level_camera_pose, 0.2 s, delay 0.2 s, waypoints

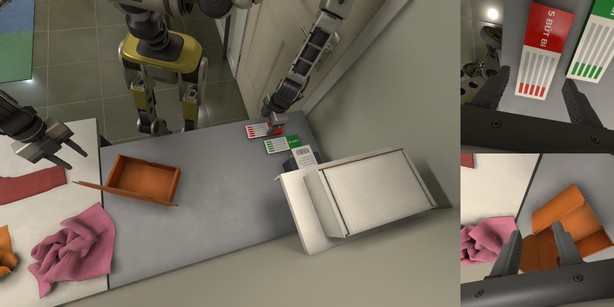R -383 606 187, 27 94 -22, 64 0 77, 41. L 217 692 385, -5 100 -1, 24 0 -97, 70. Base. Camera 757, 10 93 34, 99 -11 0
R404652297527594478564500577041 L554673346495600499524500403070 B500500500

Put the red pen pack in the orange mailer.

R404652297527594477565500576041 L554675346495600499524500403070
